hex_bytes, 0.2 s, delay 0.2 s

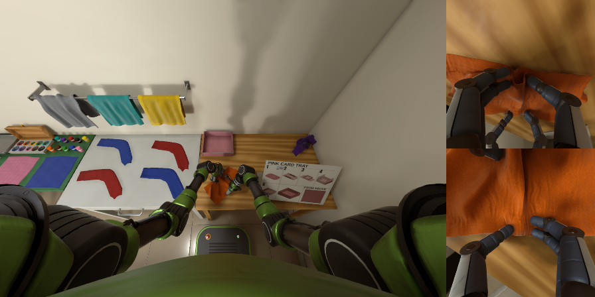R 56 1002 316, -14 98 12, 65 0 76, 27, tips 0 -19 142, 12 24 144, -12 25 144. L -31 1003 393, 11 99 -11, 68 1 73, 27, tips 0 19 141, 12 -26 144, -12 -23 144. Base. Head 0 57. Camera 1019, 0 84 54, 100 0 0

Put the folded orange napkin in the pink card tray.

7F88227FD800800800BC680077583380086681E80085B8197FD81D7FA800800800BD180088E82C8007A481D80079581F800800800800800
